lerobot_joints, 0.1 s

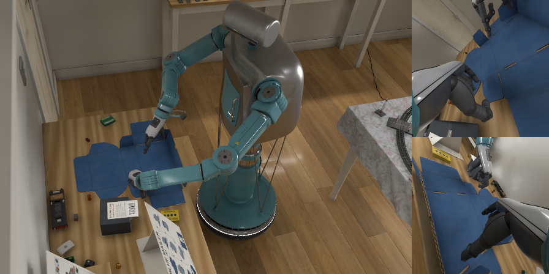R joints 63 12 -76 94 30 -69 44, 494 60 63, 3 0 -100, 82 57 3, 71, tips 16 -12 123, 16 105 124, 6 43 74. L joints 68 36 -65 50 107 -59 -76, 610 260 31, 10 -5 -99, -34 94 -8, 33, tips 15 -13 109, 16 -80 110, 6 -43 74. Torso joints 300. Base. Camera 744 1349 1453, -25 -66 -71, -96 29 7
{"right_j1.pos": 63.1, "right_j2.pos": 11.9, "right_j3.pos": -75.6, "right_j4.pos": 94.4, "right_j5.pos": 30.1, "right_j6.pos": -69.4, "right_j7.pos": 43.6, "right_grip.pos": 74, "right_thumb_x.pos": 15.5, "right_thumb_y.pos": -12.1, "right_thumb_z.pos": 123.0, "right_index_x.pos": 15.6, "right_index_y.pos": 105.5, "right_index_z.pos": 123.8, "right_middle_x.pos": 6.1, "right_middle_y.pos": 43.1, "right_middle_z.pos": 74.5, "left_j1.pos": 67.5, "left_j2.pos": 35.9, "left_j3.pos": -64.8, "left_j4.pos": 49.6, "left_j5.pos": 107.1, "left_j6.pos": -58.9, "left_j7.pos": -75.7, "left_grip.pos": 35, "left_thumb_x.pos": 15.4, "left_thumb_y.pos": -13.4, "left_thumb_z.pos": 109.5, "left_index_x.pos": 15.5, "left_index_y.pos": -79.9, "left_index_z.pos": 110.4, "left_middle_x.pos": 6.2, "left_middle_y.pos": -43.4, "left_middle_z.pos": 73.9, "t1.pos": 299.9, "forward.pos": 0.0, "left.pos": 0.0, "turn_left.pos": 0.0}

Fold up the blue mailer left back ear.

{"right_j1.pos": 61.1, "right_j2.pos": 11.9, "right_j3.pos": -76.5, "right_j4.pos": 92.4, "right_j5.pos": 28.2, "right_j6.pos": -66.9, "right_j7.pos": 43.4, "right_grip.pos": 74, "right_thumb_x.pos": 15.4, "right_thumb_y.pos": -12.2, "right_thumb_z.pos": 123.4, "right_index_x.pos": 15.7, "right_index_y.pos": 105.8, "right_index_z.pos": 123.1, "right_middle_x.pos": 6.1, "right_middle_y.pos": 43.1, "right_middle_z.pos": 74.6, "left_j1.pos": 67.5, "left_j2.pos": 35.9, "left_j3.pos": -64.8, "left_j4.pos": 49.6, "left_j5.pos": 107.1, "left_j6.pos": -58.8, "left_j7.pos": -75.7, "left_grip.pos": 35, "left_thumb_x.pos": 15.4, "left_thumb_y.pos": -13.4, "left_thumb_z.pos": 109.8, "left_index_x.pos": 15.5, "left_index_y.pos": -79.8, "left_index_z.pos": 111.0, "left_middle_x.pos": 6.2, "left_middle_y.pos": -44.1, "left_middle_z.pos": 74.0, "t1.pos": 299.8, "forward.pos": 0.0, "left.pos": 0.0, "turn_left.pos": 0.0}
